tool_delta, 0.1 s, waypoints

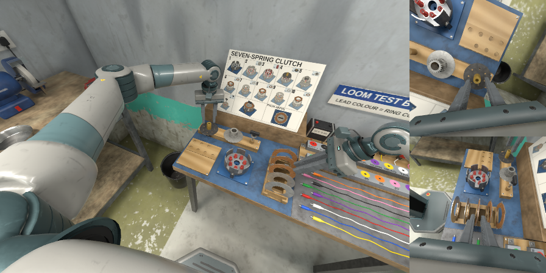R 347 516 317, -45 87 21, 43 0 90, 18. L 20 552 623, 0 100 0, -100 0 -9, 42. Base. Camera 633, 0 74 68, 100 0 0

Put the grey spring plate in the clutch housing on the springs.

R499500500500500500500 L501499513500500501500 B499500500
